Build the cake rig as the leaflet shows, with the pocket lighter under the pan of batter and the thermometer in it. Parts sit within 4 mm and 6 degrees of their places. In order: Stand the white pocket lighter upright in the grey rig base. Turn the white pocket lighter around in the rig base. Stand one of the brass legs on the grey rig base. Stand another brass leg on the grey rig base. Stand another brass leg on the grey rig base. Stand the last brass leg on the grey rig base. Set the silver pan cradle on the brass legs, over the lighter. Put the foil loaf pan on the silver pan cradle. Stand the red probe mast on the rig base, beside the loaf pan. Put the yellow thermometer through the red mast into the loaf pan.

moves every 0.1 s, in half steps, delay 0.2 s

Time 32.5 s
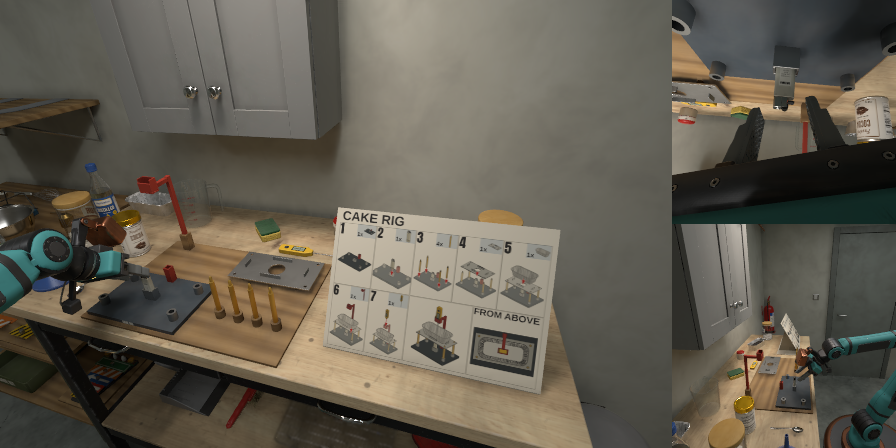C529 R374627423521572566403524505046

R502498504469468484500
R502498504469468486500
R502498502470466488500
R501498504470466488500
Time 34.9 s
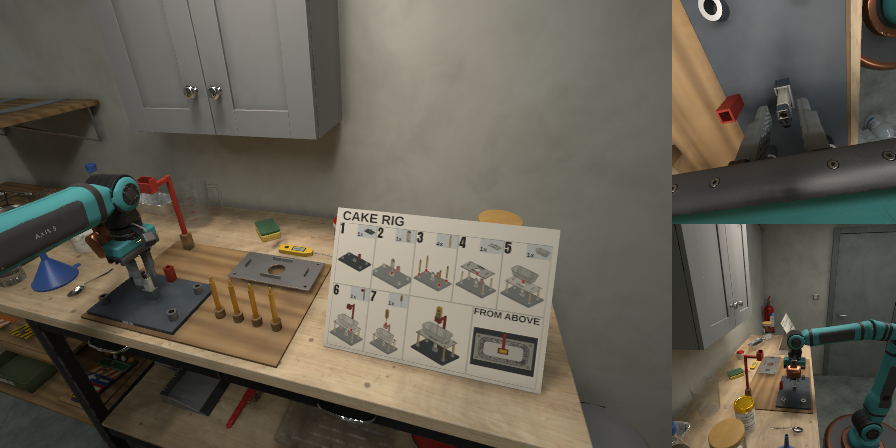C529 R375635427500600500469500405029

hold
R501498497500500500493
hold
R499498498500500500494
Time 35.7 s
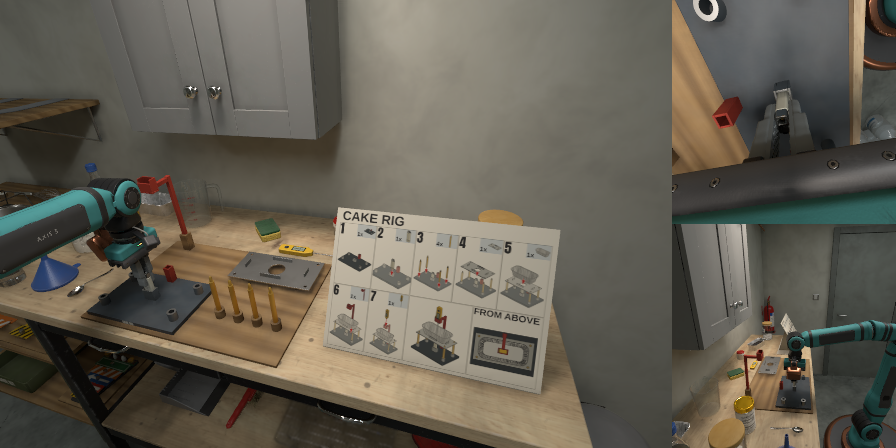C529 R375636427500600500469500405011

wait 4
R499496496
hold
hold
R499498498
hold
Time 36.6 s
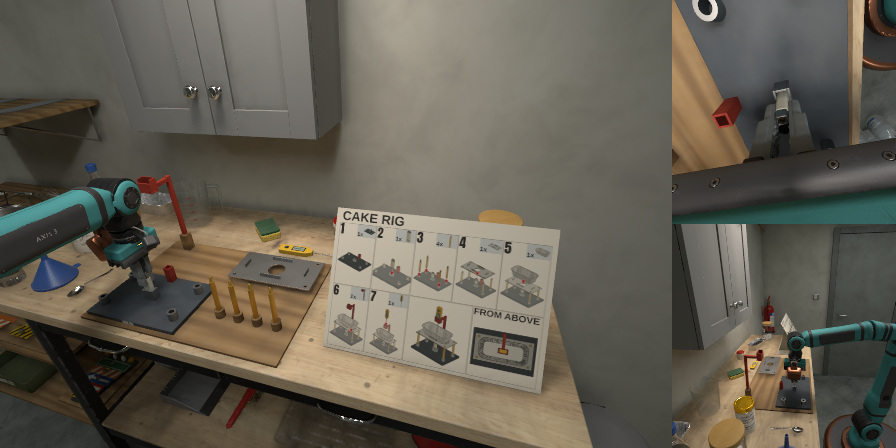C529 R375636427500600500469500405011

hold
R499480498
R499460498
R499444498
R499446498500504500500
R501462497500522500500
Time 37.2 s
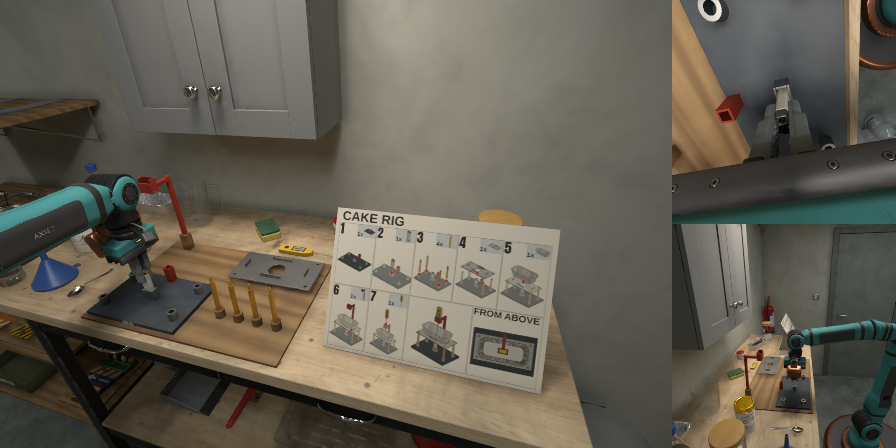C529 R375632427500600500469500405011

R501480497500544500500
R501492497500572500500
R499496498500596500500
R499498498500616500500
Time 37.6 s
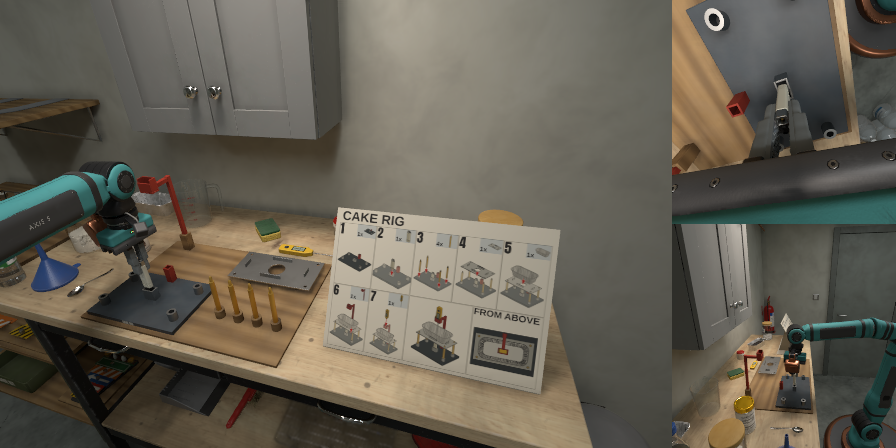C529 R375626427500600500455500411011

R499498498500630500500
R498498499500638500500
R501498498500640500500
R501498498501640498500
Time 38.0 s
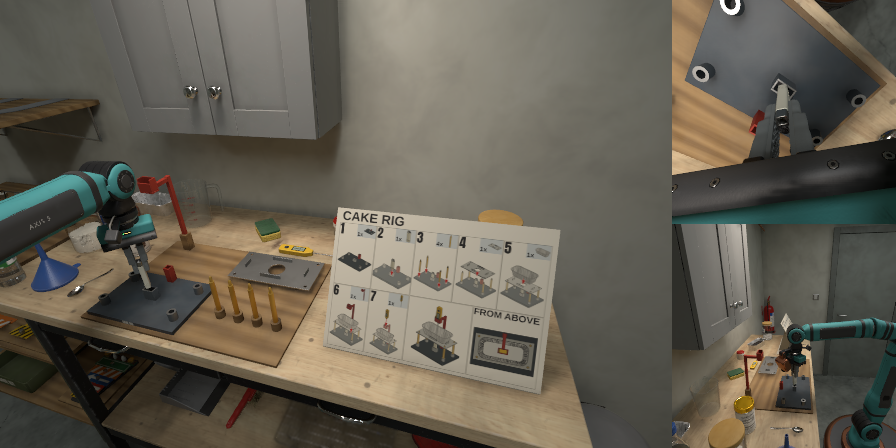C529 R375626427500600500409500459011

R500498498500640498500
R500498498500642500500
R499498498500642500500
R499498498500642500500
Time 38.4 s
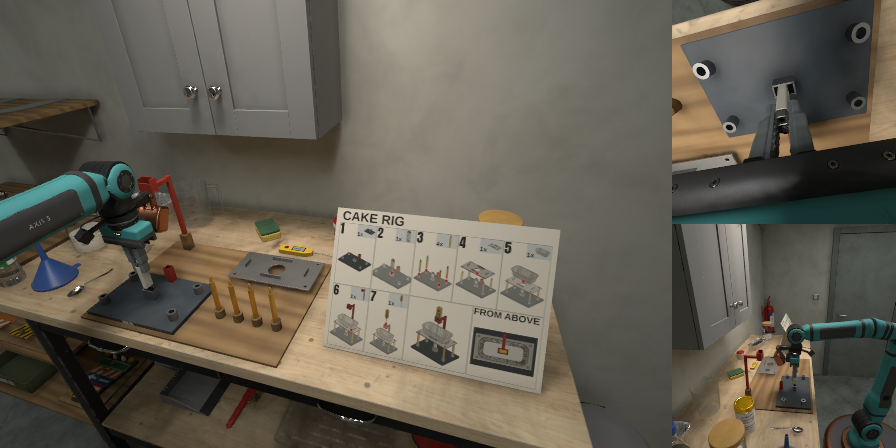C529 R375626427500600500408500540011

R499498499500640500500
R500498497500632500500
R499498497500622500500
R500498498500602500500
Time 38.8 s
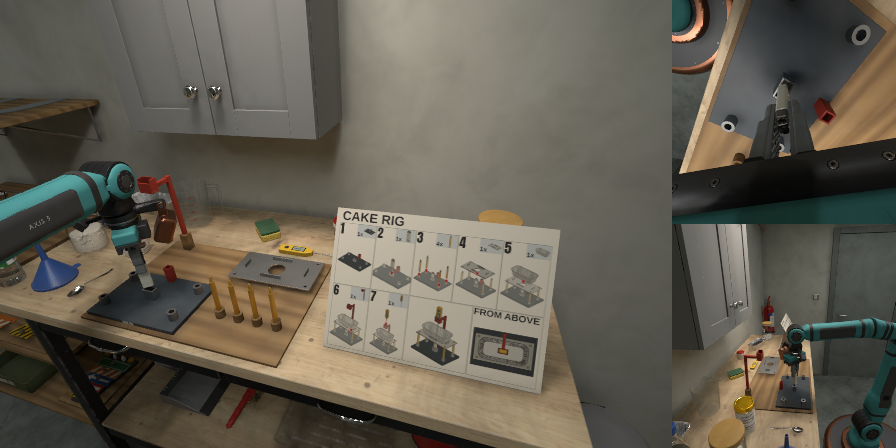C529 R375626427500600500468500595011

R500498498500580500500
R500498498500548500500
hold
hold
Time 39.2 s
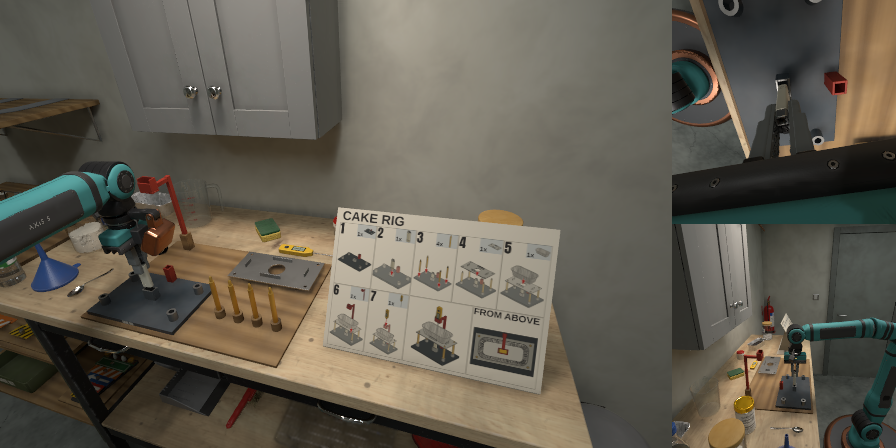C529 R375626427500600500525500597011

R499496498500502500500
hold
hold
R499498498
R499506498
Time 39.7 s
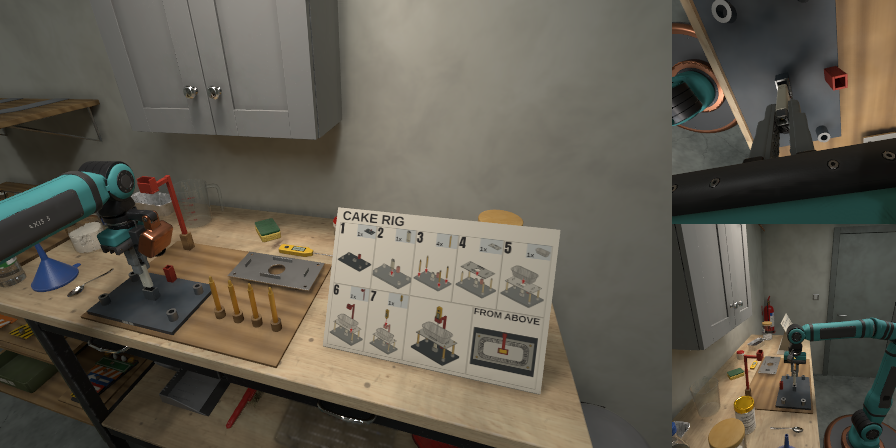C529 R375626427500600500531500595011

R499516498
R499528498
R499534498
R499538498
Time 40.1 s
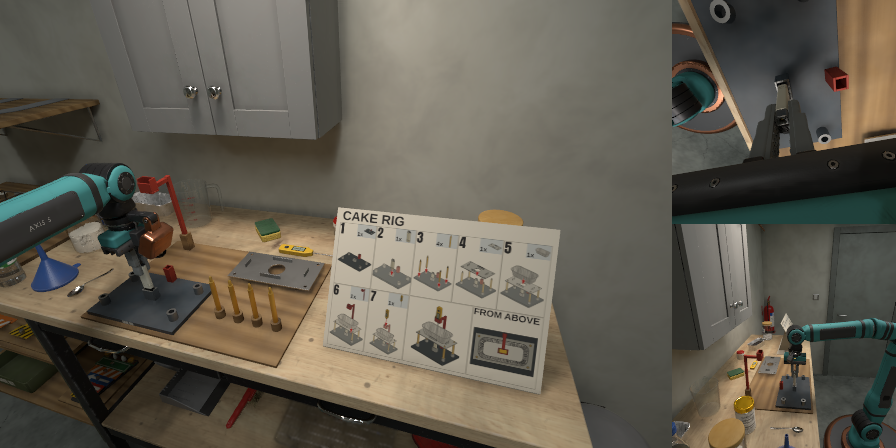C529 R375628427500600500531500595011

R499536498
R499530498
hold
hold
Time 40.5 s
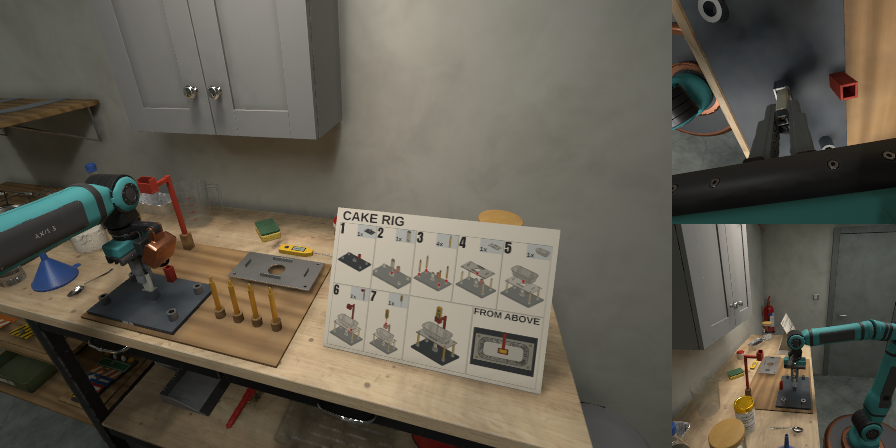C529 R375635427500600500531500595011

hold
R501500497500500500523
hold
hold
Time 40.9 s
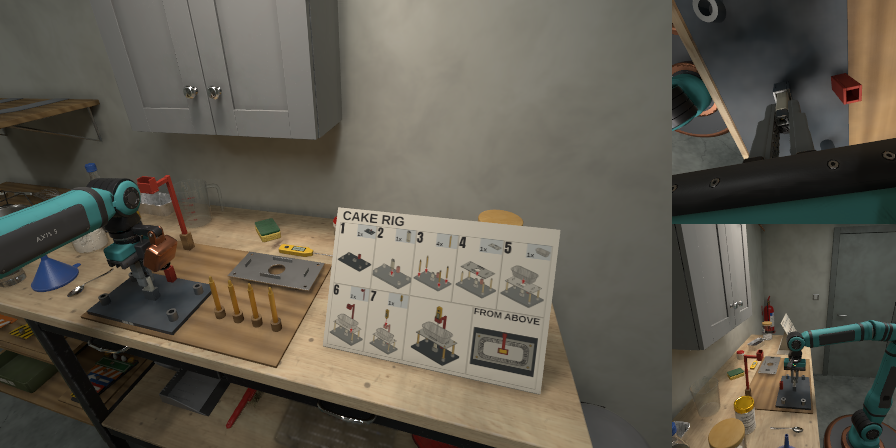C529 R375636427500600500531500595013

hold
R499492498
R499470498
R501446497500498500500
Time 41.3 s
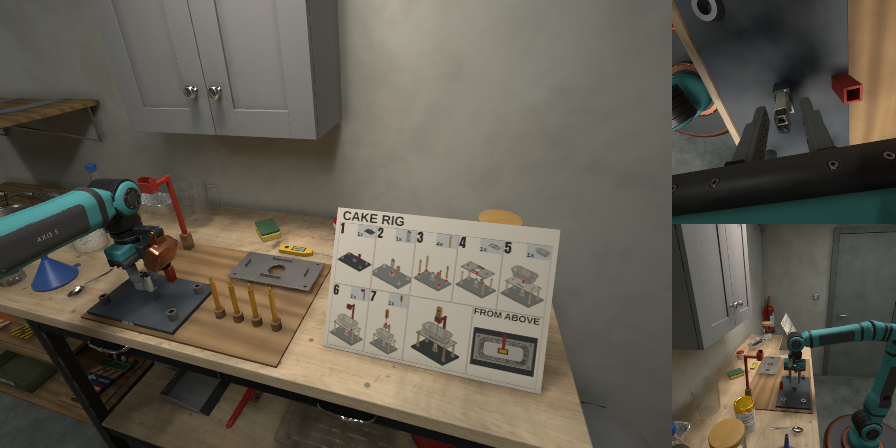C529 R375636427500600500531500595034

R511434494502490499500
R522438489504478499500
R533456484508466498500
R540474479507458496500
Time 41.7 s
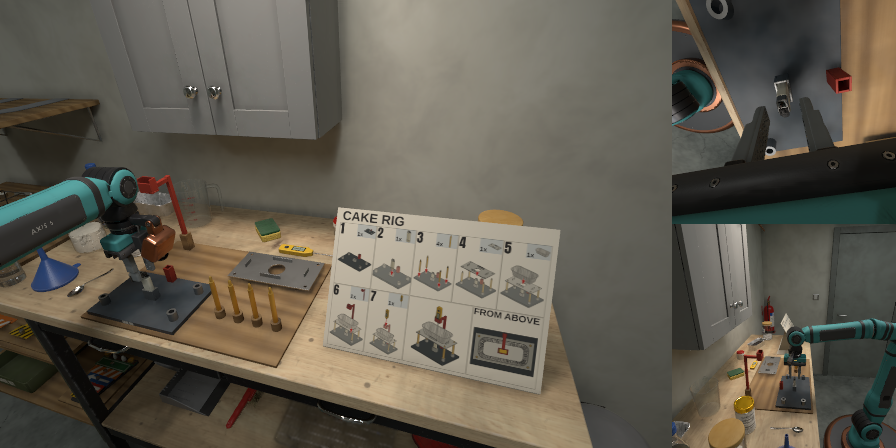C529 R376628426500600500528500596034

R544488478509454496500
R547492479509454495500
R546494478510454495500
R546492478508454494500
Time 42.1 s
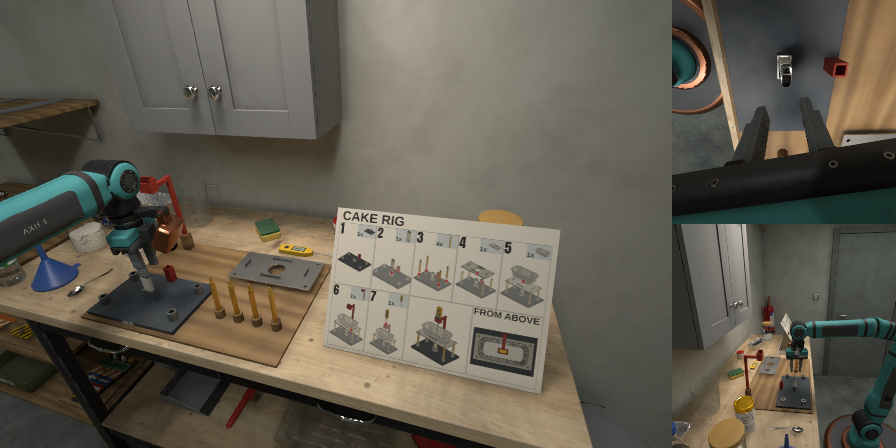C529 R383624423501600505504495600034

R545492479508454493500
R545492480507454491500
R545492479508454491500
R546492477509454490500
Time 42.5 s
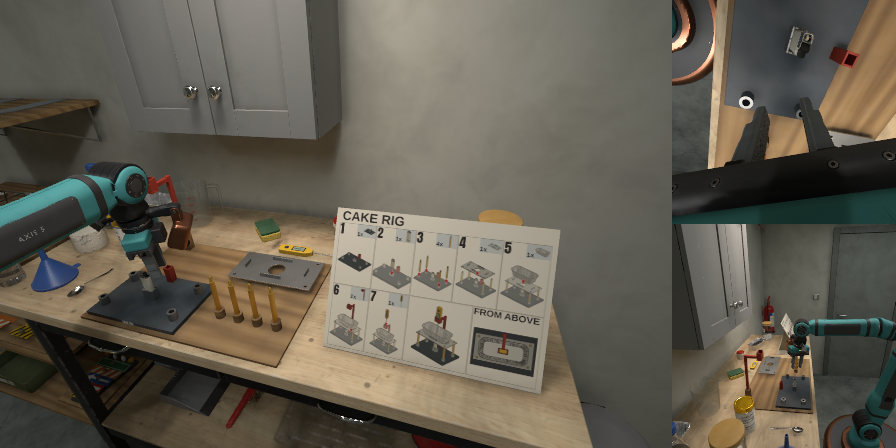C529 R391623420502599511477490597034

R546492478508454490500
R546492479509454489500
R545492479508456489500
R544492478507456488500
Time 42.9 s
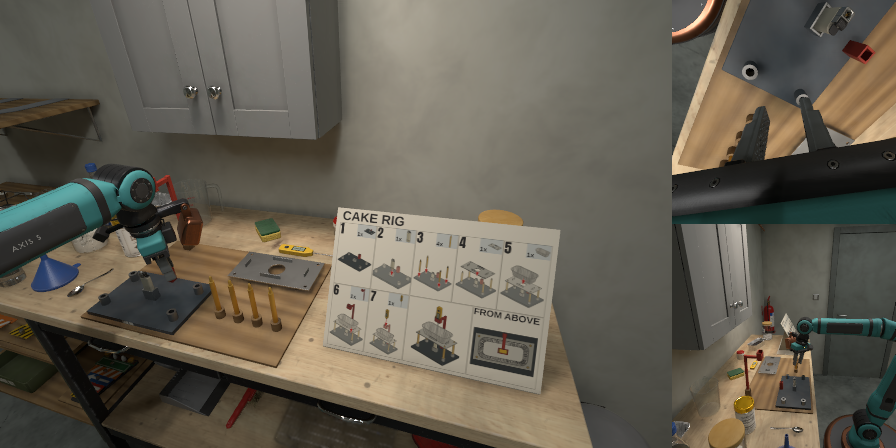C529 R398622417504599516451488586034

R544492477507456487500
R546492479506454487500
R546492480507454487500
R546492479506454486500
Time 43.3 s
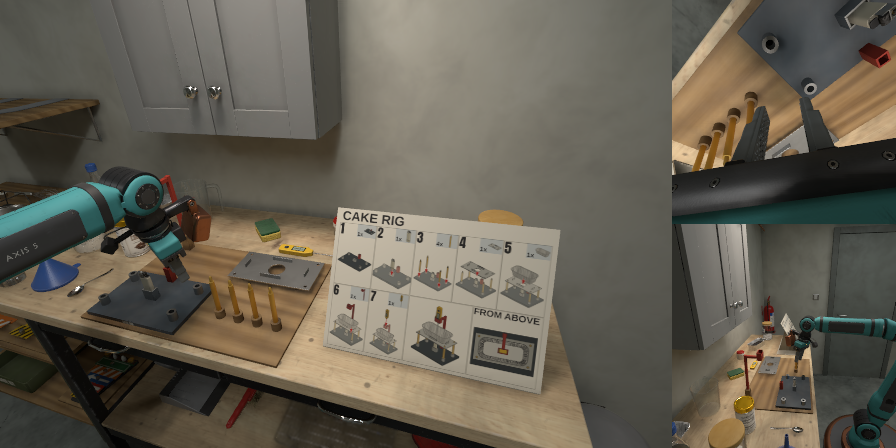C529 R406621413505598522429488570034

R544492478506456485500
R546492478506456484500
R545494478507456484500
R544498480506458486503
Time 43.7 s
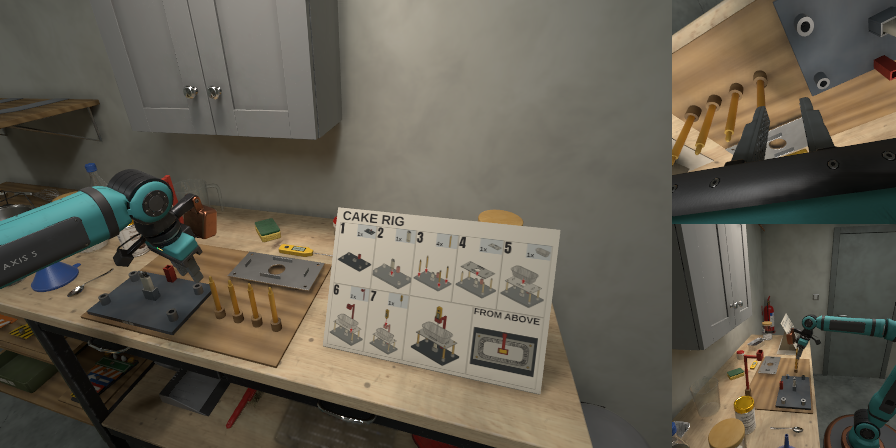C529 R414620410506596527412493548034

R535512490505468487500
R523526500503480490500
R511526503501490496500
hold
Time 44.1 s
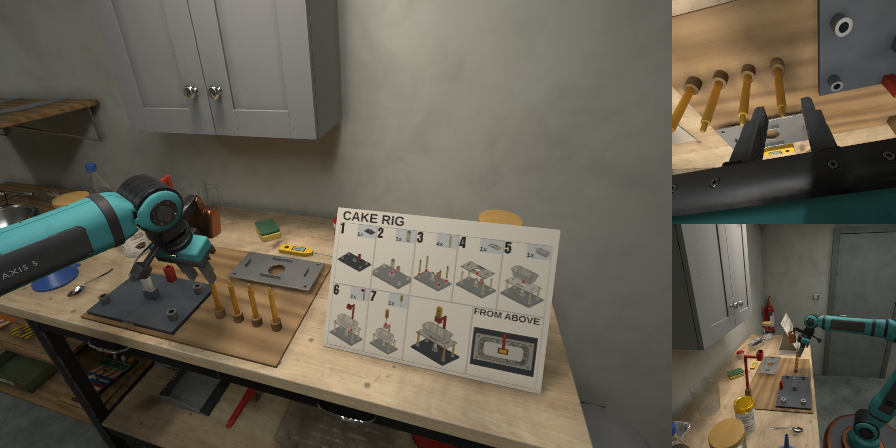C529 R421621408507595532403499526037

hold
R500498498
hold
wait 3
R501514504
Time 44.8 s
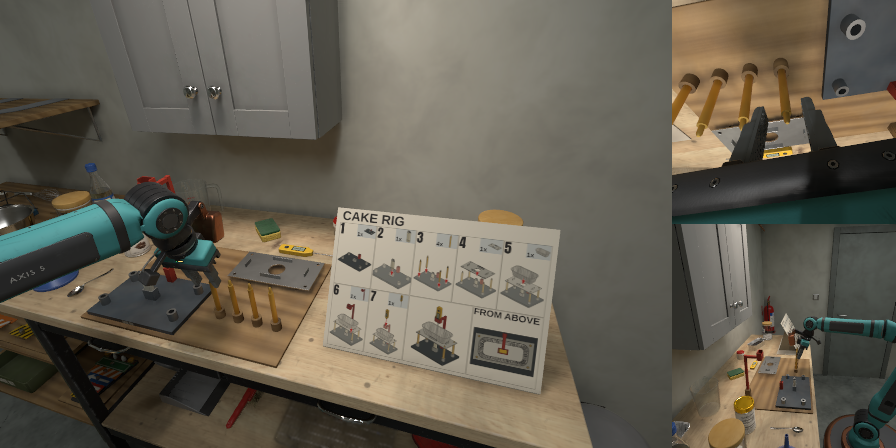C529 R422624408507595532403500523037

R502532510
R502548516
R502552518502500500485
R504550516
R503544514
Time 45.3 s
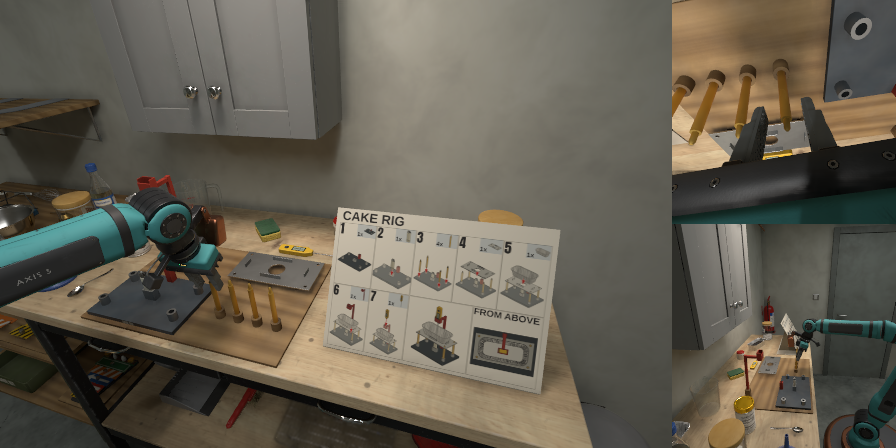C529 R422628410507595532403500523037

R502528508
hold
hold
R500500498500500500478
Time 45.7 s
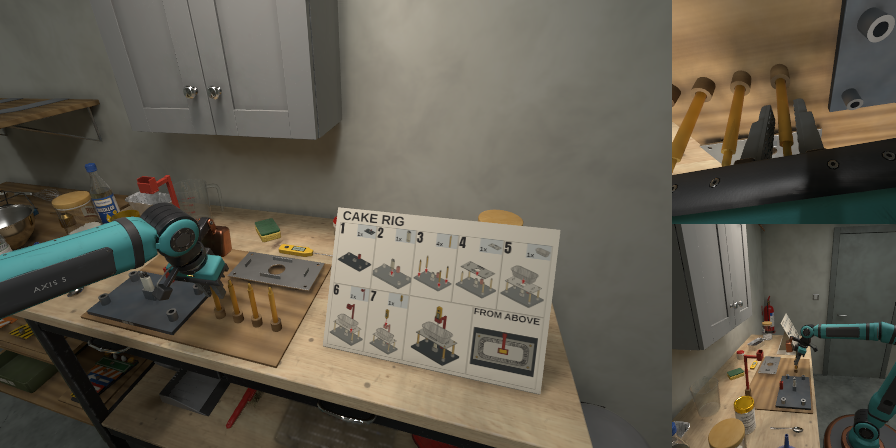C529 R423636413508594532403500523022

hold
hold
hold
R500494498
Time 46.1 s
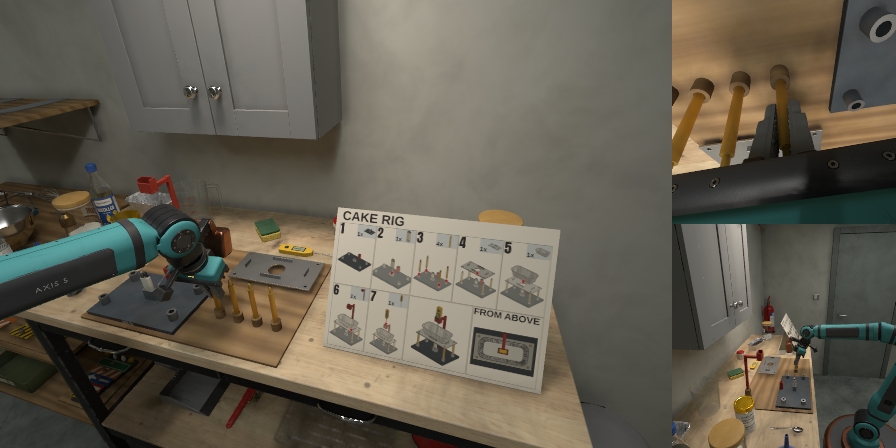C529 R423636413508594533403500523011

R500474498
R496450499
R481434507
R459432518
R427450536
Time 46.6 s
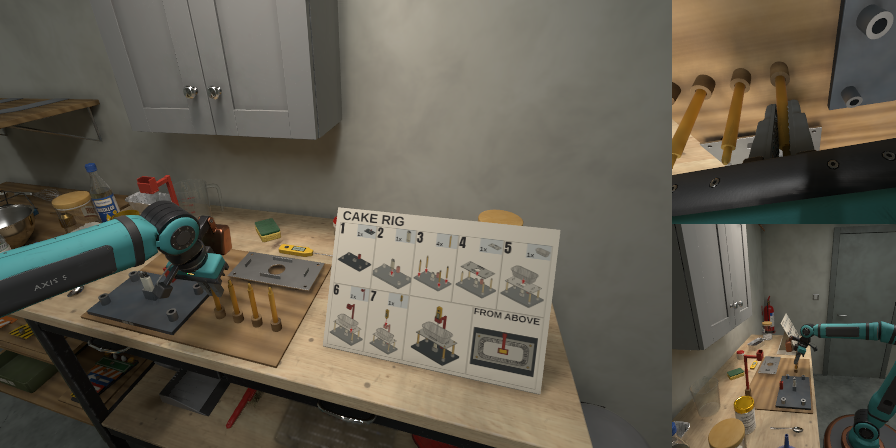C529 R423633413508594532403500523011

R401468549
R382482558
R375488560
R373490562
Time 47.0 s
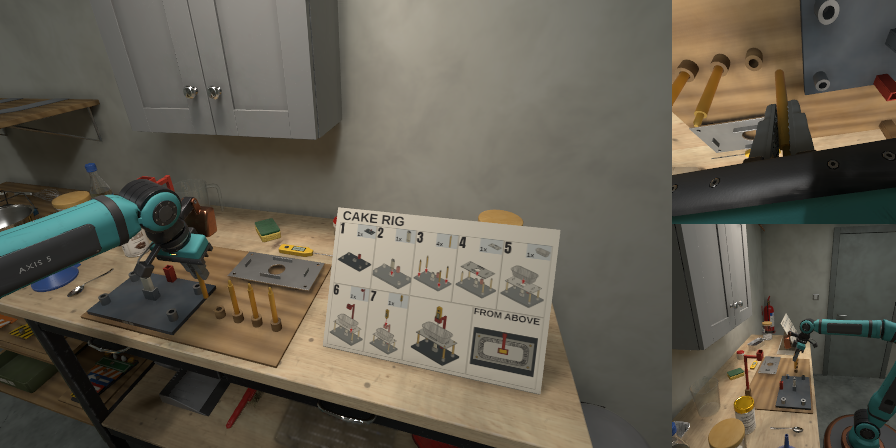C529 R413625418508594532403500524011

R373490562
R375490562
R375490562
R373490562
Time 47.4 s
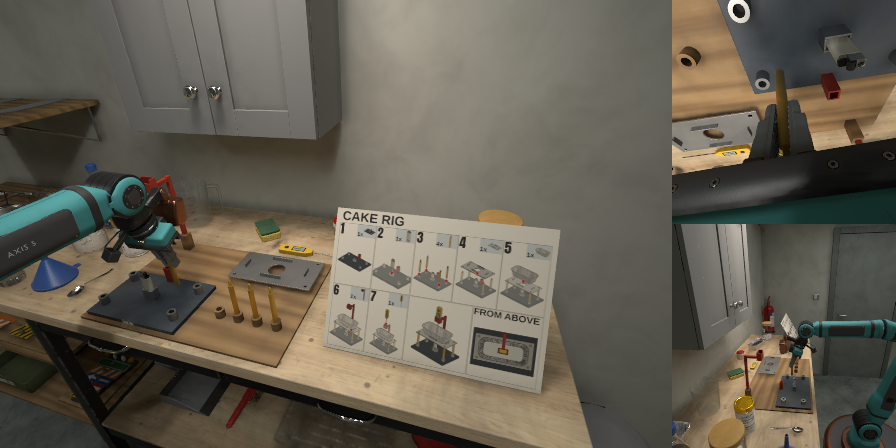C529 R392623429508594532403501524011

R373492562
R377494561
R384500557
R413516542
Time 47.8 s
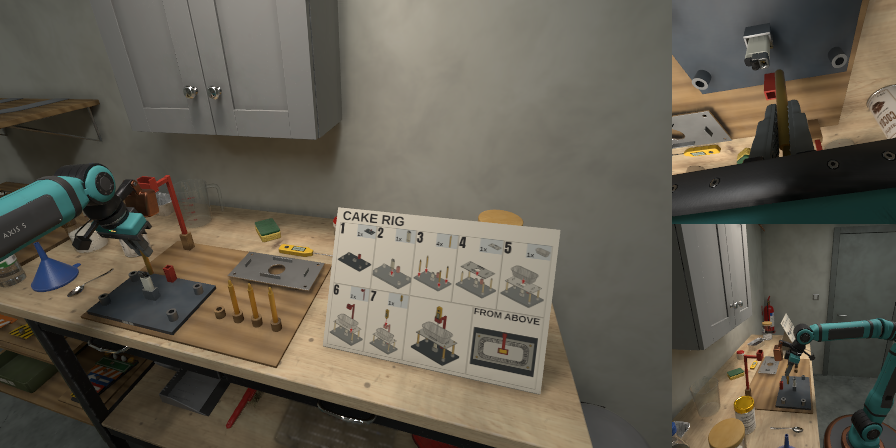C529 R371622439508594532403501524011

R447530525
R478528510
R492516502
hold
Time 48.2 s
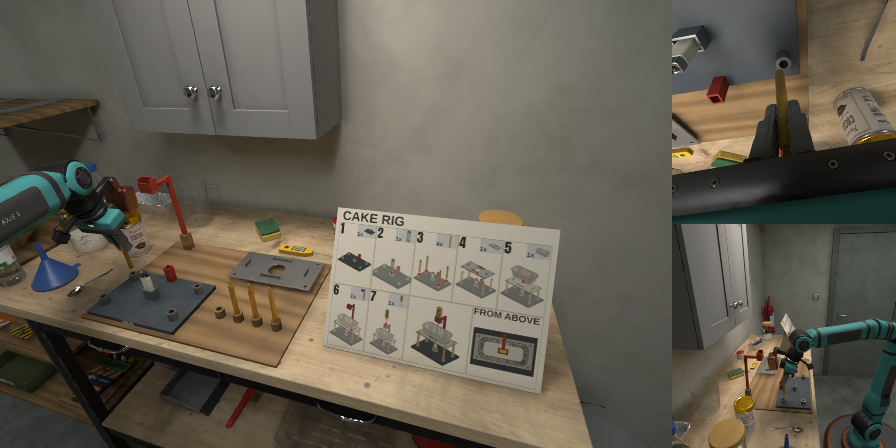C529 R355624447508594532403500524011

hold
hold
R502508500
R502516500
R502526500
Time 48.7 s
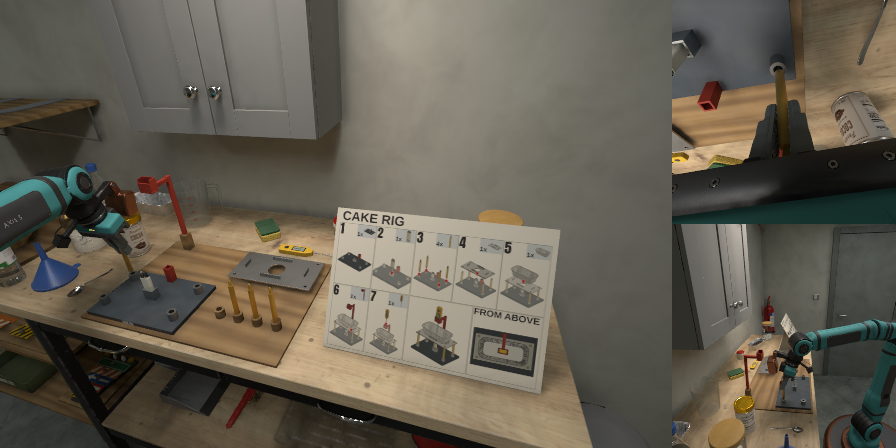C529 R354626448508594532403500523011

R501528498
R500528498
R501526498
R500518498
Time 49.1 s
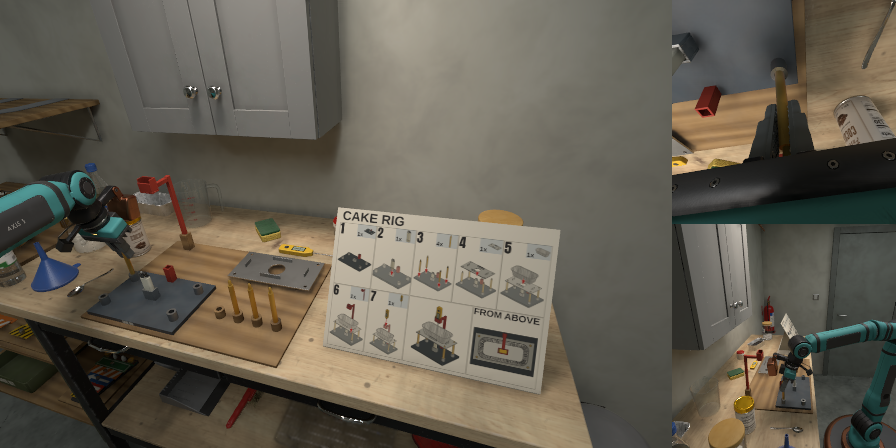C529 R354630448508594532403500523011

hold
R500500498
hold
hold
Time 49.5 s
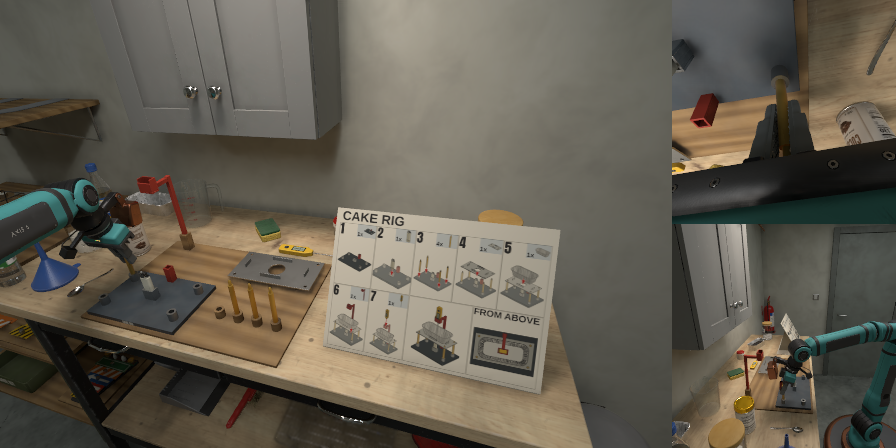C529 R354633448508594532403500523011

R500500498500500500525
hold
hold
hold
R498484492
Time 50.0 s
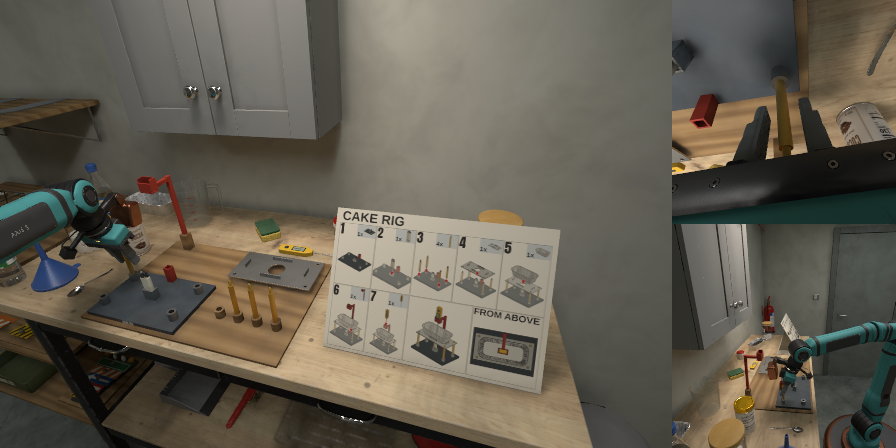C529 R354634448508594532403500523036

R498458484
R502432473
R511416460
R538426452
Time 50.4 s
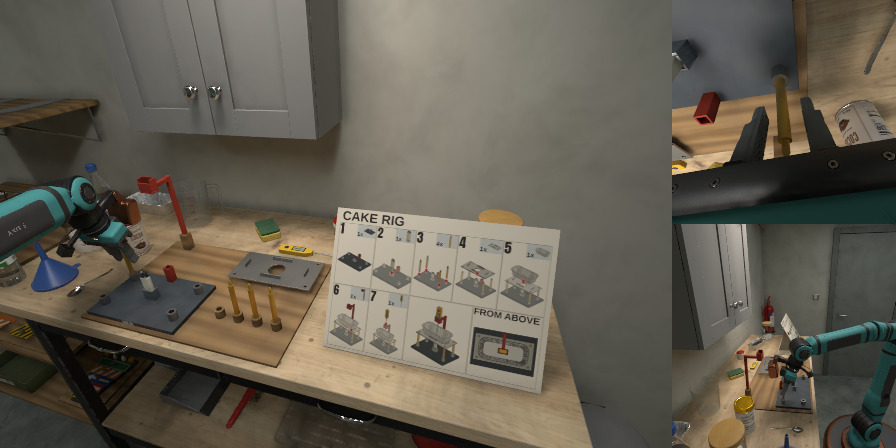C529 R354630447508594532403500523036

R575450443
R606478437
R624492435
R628498434
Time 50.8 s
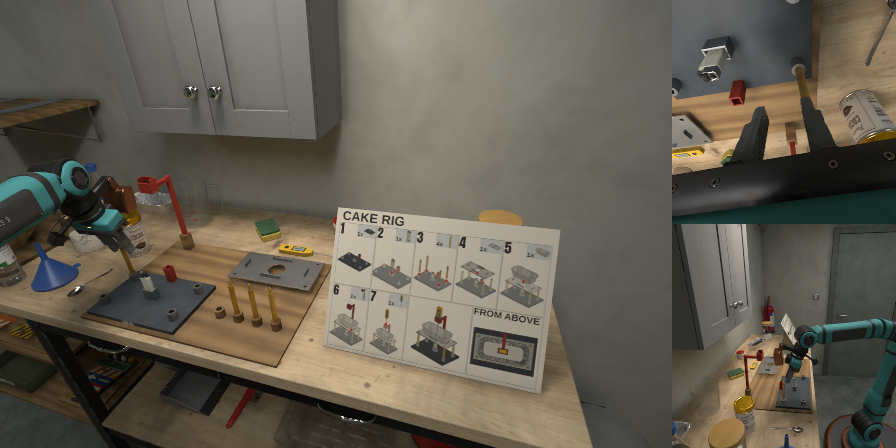C529 R362619439508594533403500523036

R628498434
R628500434
R628498434
R629500436
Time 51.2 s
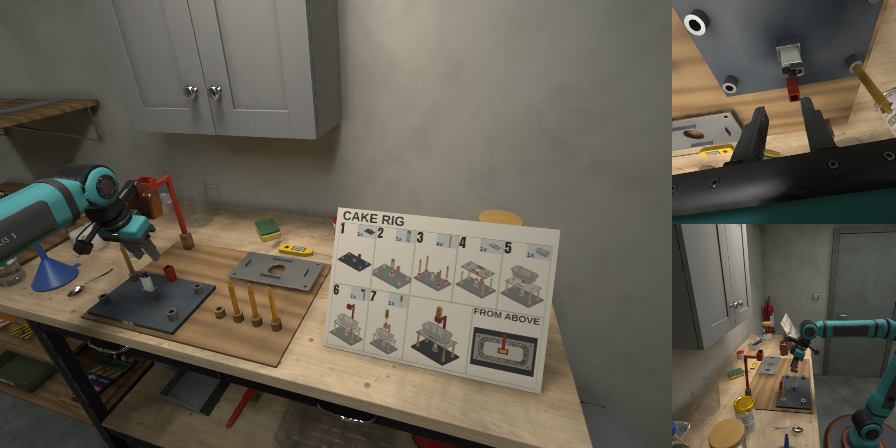C529 R383619428507594533403499523036

R628498434500502498500
R628498434
R628498434
R628500436
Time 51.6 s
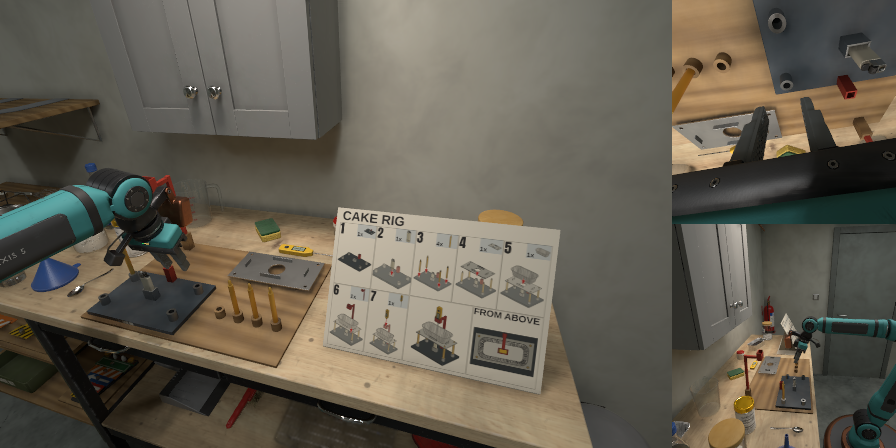C529 R405619417507594533403499524036

R628502435
R609510448
R577526471
R545530489
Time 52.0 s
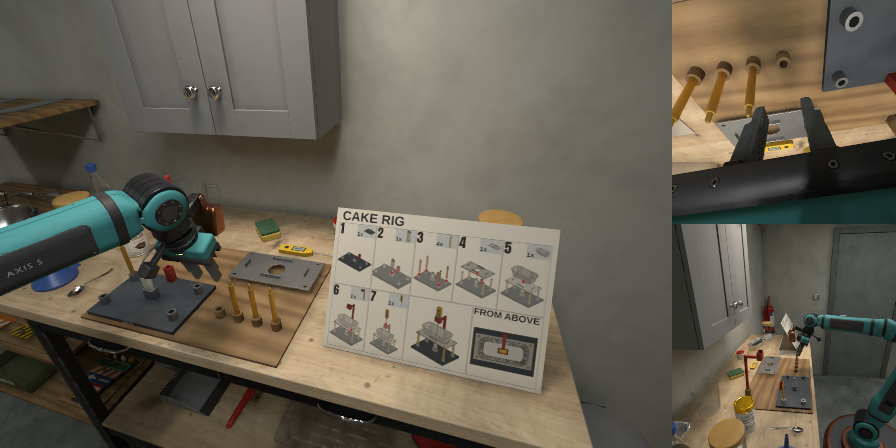C529 R426619407507594533403499524036

R520522497
hold
hold
hold
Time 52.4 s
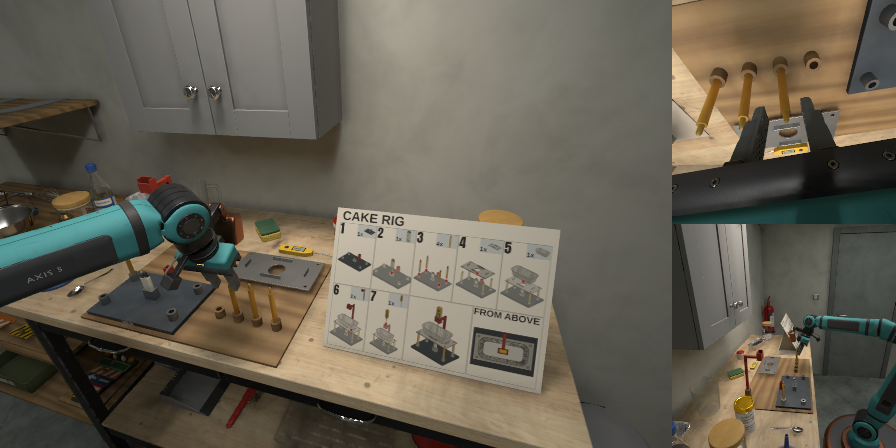C529 R434623405508594533403500524036

R499516504
R500532510
R502548516500502500500
R502552518500502500486
R502550516
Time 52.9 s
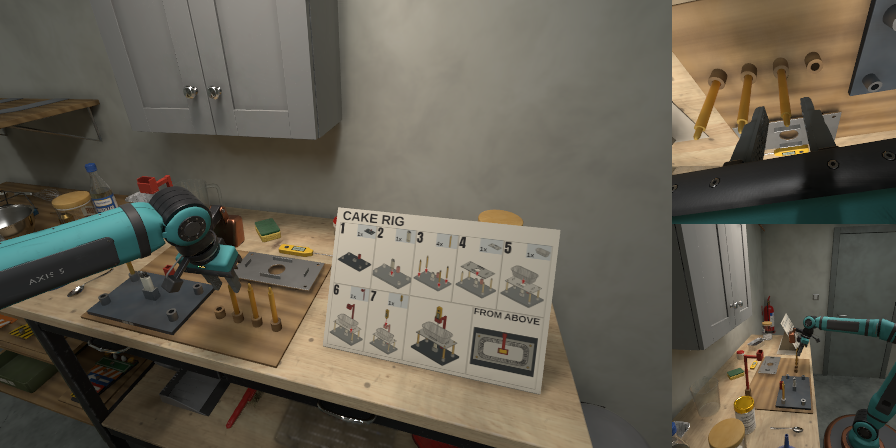C529 R434626405508594532403500524036

R502544514
R502528508
hold
R500502500
